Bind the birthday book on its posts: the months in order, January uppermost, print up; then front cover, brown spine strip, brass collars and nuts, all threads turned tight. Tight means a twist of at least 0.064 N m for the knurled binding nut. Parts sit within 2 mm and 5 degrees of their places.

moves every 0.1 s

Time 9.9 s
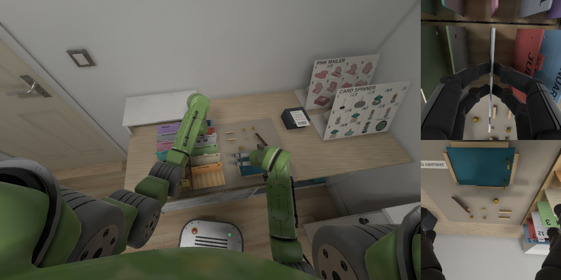C558 R548669334499586550402508483126t518409636i518591636m482591636r482409636e551630228 L488682367500600500483500599000t518507646i518494646m482494647r482506647e465629294

R491497497511500501500 L514460500r500477487
R491496498511500501500 L525457501i500522488
R491496498511499500500 L533460502
R489495499511499500500 L537462502499501500500
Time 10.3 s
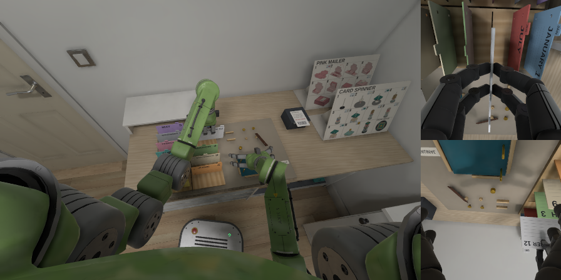C558 R545667334498578563402510484126t518409636i518591636m482591636r482409636e552630220 L499665368500600500483500599000t518507646i518494646m482494647r482506647e470622298

R488494500511499500500 L537465500497501499500
R487492501511500500500 L536470494493501497500
R485491501511500500500 L534478488488502495500
R484489502511499501500 L529487483485502493500
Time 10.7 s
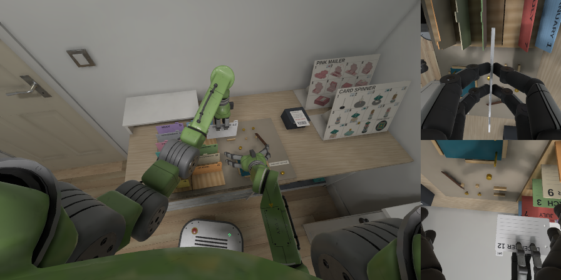C558 R539664335498567574402512486126t518409636i518591636m482591636r482409636e556630214 L513655365504599489486512598000t518507646i518494646m482494647r482506647e477611304

R483488503511499500500e505501496 L523494482484502492500e507473513
R483487503511499500500e507502499 L519498481483502492500e505474512
R482488502511500500500e507502499 L518500481483503492500e505475512
R485490502510500500500e508503500 L518500481484502492500e505478512
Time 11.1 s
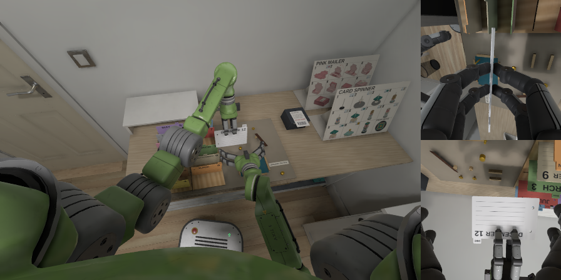C558 R533660337497556583402514487126t518409636i518591636m482591636r482409636e561632213 L522655357514593465492536593000t518507646i518494646m482494647r482506647e479601309

R488491502508500500500 L517500482485502493500
R491493501505499500500 L512499485489501495500
R494496500503499500500 L507499490493501496500
R497498499502500500500 L503499494496501498500
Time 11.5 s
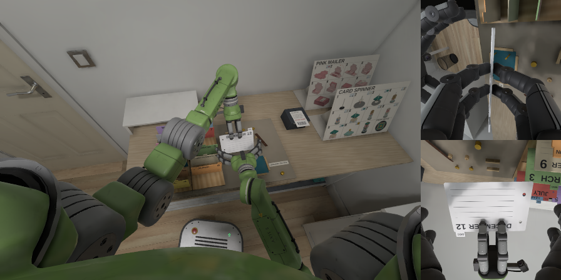C558 R530657338496550586402515487126t518409636i518591636m482591636r482409636e563632213 L527654352519586452496549587000t518507646i518494646m482494647r482506647e481596312

hold
L499499499
hold
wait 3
L498499499
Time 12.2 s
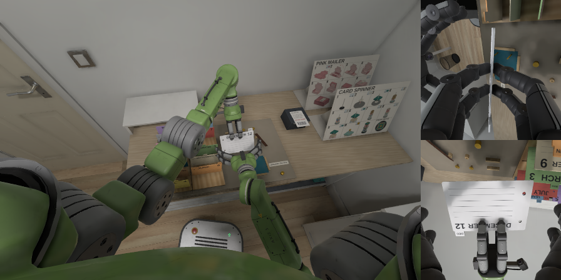C558 R530657338497550587402515487126t518409636i518591636m482591636r482409636e563632213 L527654352519585451496550587000t518507646i518494646m482494647r482506647e481595313

hold
hold
hold
R499502504 Lt500481489i500529482m500530481r500470481
R500506511 Lt500479488i500531480m500532479r500468479
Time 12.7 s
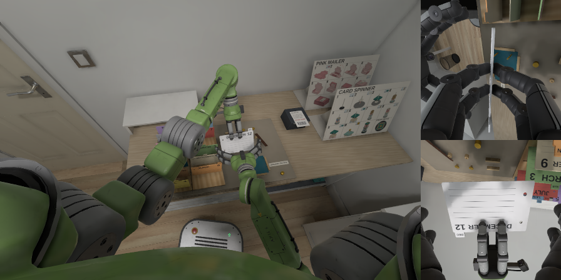C558 R529658339496550587402515487126t518409636i518591636m482591636r482409636e563632214 L527654352519585451496550587000t518507646i518494646m482494646r482506646e481595313

R500512520500501500500
R500515526 Lm500532479r500468479
R500513523500501500500
R500508516
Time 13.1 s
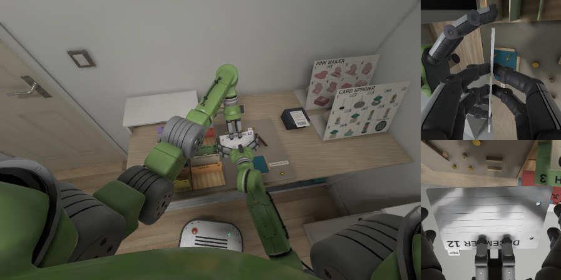C558 R530664348497550587402515489126t518409636i518591636m482591636r482409636e558636221 L527654352519585451496550587000t518507646i518494646m482494646r482506646e481595312

R500503507
hold
hold
Rt500503502i500496502m500496502r500504502
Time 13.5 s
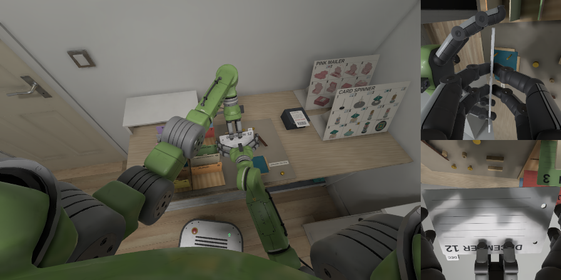C558 R530664350498550587402515489126t518409636i518591636m482591636r482409636e557636223 L527654351519585452496550587000t518507646i518494646m482494646r482506646e481595312

R499500499t500508506i500491506m500491506r500509506
Rt500512508i500488508m500488508r500512508
Rt500502501i500497502m500497502r500503502
Rt500507503i500486506m500486506r500514506
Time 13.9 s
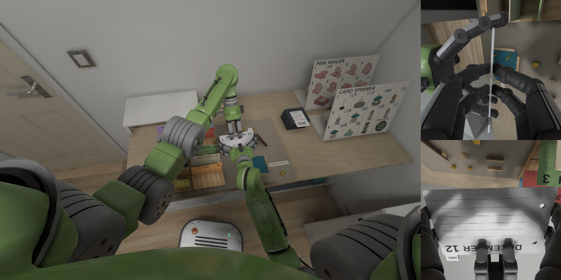C558 R530664350498550587402515489126t518416641i518584640m482585640r482415640e557636222 L527654352519585452496550587000t518507646i518495646m482494646r482506646e481595312

Rt500516506i500471509m500471509r500529509
Rt500522507i500463509m500463509r500538509
Ri500465509m500465509
Rt500521506
hold
Lt500484491i500524486m500525485r500475485
Lt500494497i500509496m500509496r500491496
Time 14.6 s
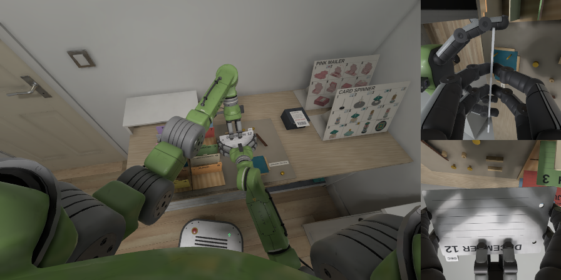C558 R530664350497550587402515489126t518419641i518581641m482581641r482419641e557636223 L527654352519585452497550587000t518508646i518494646m482493647r482507647e481595312

Lt500501500i500499500m500499500r500501500
Lt500501500i500499500m500499500r500501500
Lt500501500i500499500m500499500r500501500
Lt500502500i500498500m500498500r500502500
Lt500505500i500493500m500493500r500506500
Lt500508500i500492500m500492500r500508500
Lt500505500m500494500r500506500
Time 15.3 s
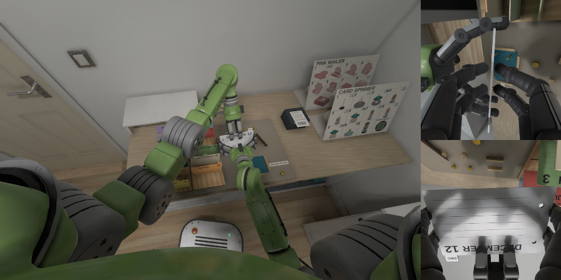C558 R530664350498550587402515489126t518419641i518581641m482581641r482419641e557636223 L527654351519585451496550587011t518514646i518487647m482487647r482513647e481595312

hold
hold
hold
Rt500521507i500467508r500536509 L499498499
R500502498 L498492503
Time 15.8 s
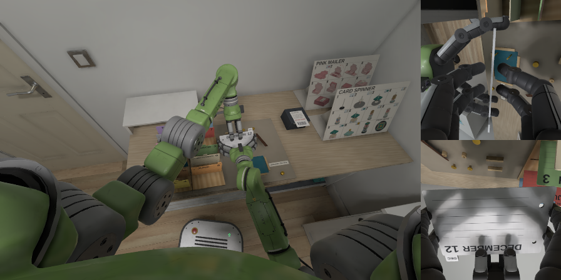C558 R530664350498550587402515489126t518419641i518581641m482581641r482419641e557636223 L527654352519585451496550587016t518516646i518484647m482484647r482516647e481595312

R500505496 L494484508
R502509493 L486477514502499500500
R503512492498500500500 L476476518504499501500
R508514492492501500500 L462490515506499503500
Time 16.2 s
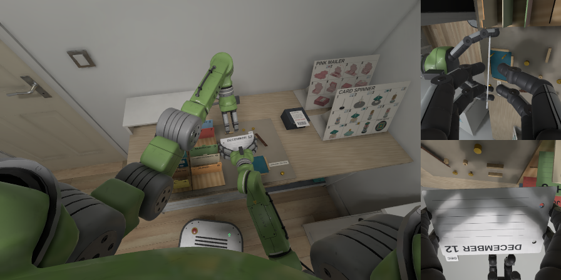C558 R531669347498552586402515488126t518419641i518580641m482581641r482419641e557636221 L520646358519587455495547588016t518516646i518484647m482484647r482516647e479589315

R513513493486501500500 L452506511508499504500
R515512494482501500500 L447517508510499505500
R515512494481500500500 L447517508510499505500
R515511495481500500500 L447517508510499505500
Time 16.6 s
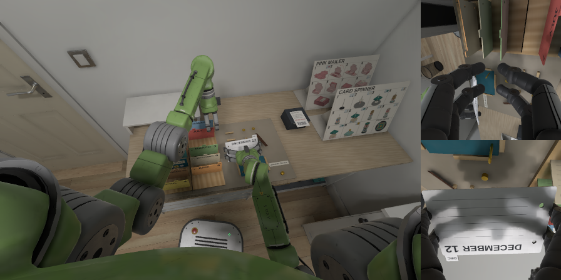C558 R538675345498571570402511486126t518419641i518580641m482581641r482419641e554636224 L499652363514593467491534594016t518516646i518484647m482484647r482516647e470597310

R516511495481501500500 L448517508510499505500
R516511495480501499500 L448517508510498505500
R516512495480501499500 L448517508510498505500
R516511496480501499500 L448517508510499505500
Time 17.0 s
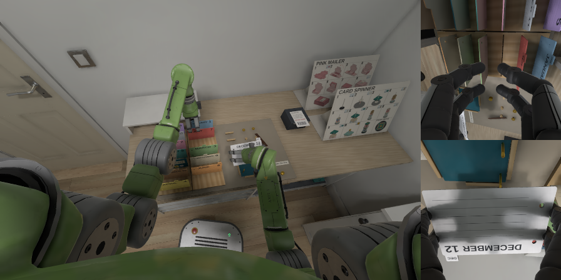C558 R545680342499587549402508484126t518419641i518580641m482581641r482419641e551636234 L478660367508598481487520597016t518516646i518484647m482484647r482516647e461608303

R516512495481501500500 L448518508510499505500
R516512495481501500500t500522507i500468508m500468508 L448517508510499505500
R516512495480501500500 L449517508510499505500
R516513496480500499500 L451520508509499504500
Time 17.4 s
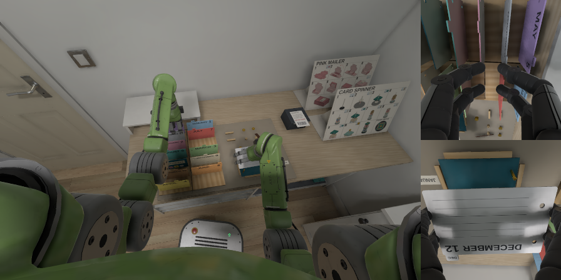C558 R551686340499597523401503483126t518419641i518581641m482581641r482419641e550634247 L456667371502600495485506599016t518516646i518484647m482484647r482516647e454618299

R516516495481500499500 L455522508507499503500
R514521496483501500500 L466519507505499502500
R512524496486501500500 L479513505
R508522497492500500500 L490507501
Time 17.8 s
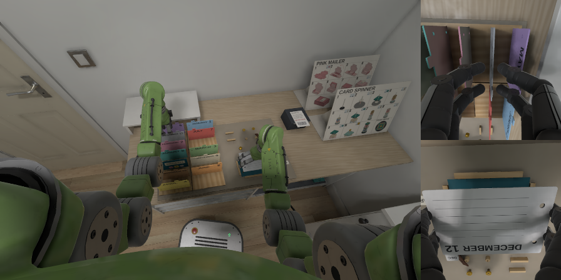C558 R557695338499600501401500484126t518419641i518581641m482581641r482419641e552633259 L444674373501600500483500599016t518516646i518484647m482484647r482516647e449623297

R503515498497500499500
R501507498
hold
hold
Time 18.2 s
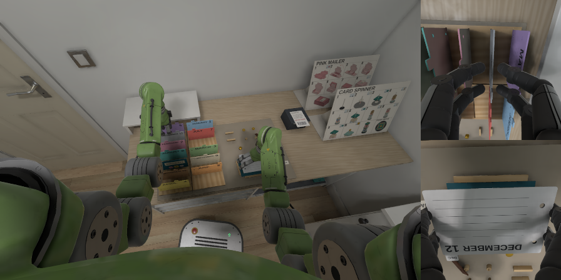C558 R557698338500600500401500484126t518419641i518581641m482581641r482419641e552633261 L443674373500600500483500599016t518516646i518484647m482484647r482516647e449623297

hold
hold
hold
R500500500 L501499499
L502499499
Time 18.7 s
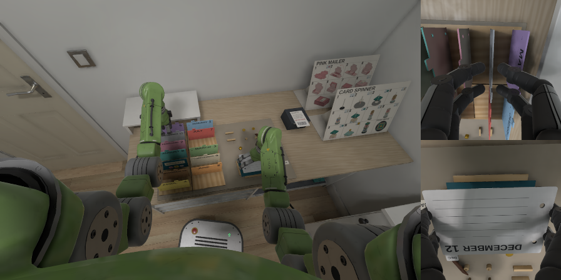C558 R557698338500600500401500484126t518419641i518581641m482581641r482419641e552633261 L443675373500600500483500599016t518516646i518484647m482484647r482516647e449623297

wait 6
L500499499
hold
R500500499499500501500 L500502499
R500503499498500501500 L500507499
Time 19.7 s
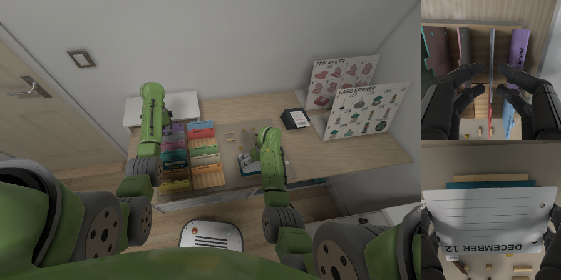C558 R557698338500600500401500484126t518419641i518581641m482581641r482419641e552633261 L444675374500600500483500599016t518516646i518484647m482484647r482516647e449623297

R500505499498500500500 L500515499
R500505498498500500500 L500524500
R500504499t500519506i500472508m500472508r500533509 L499527499t500496501i500505500m500506500r500494500
R500505499t500518506i500475508m500474508r500530509 L499522499
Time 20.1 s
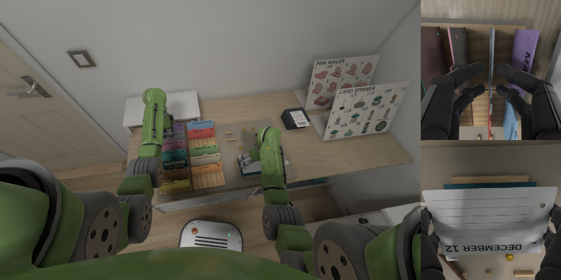C558 R557700338499600497401499484126t518419641i518581641m482581641r482419641e552633263 L444684374500600500483500599014t518515646i518485647m482485647r482515647e449625297

R500507499t500516506i500477508m500476508r500528509 L499513499t500495500i500506500m500506500r500494500
R500508498i500478508m500477508r500527509 Lt500494500i500506500m500506500r500494500
R500509499t500515506i500479508m500478508r500526509 Lt500494500i500506500m500506500r500494500
R500509499t500514505i500479507r500525508 Lt500495500i500506500m500506500r500494500
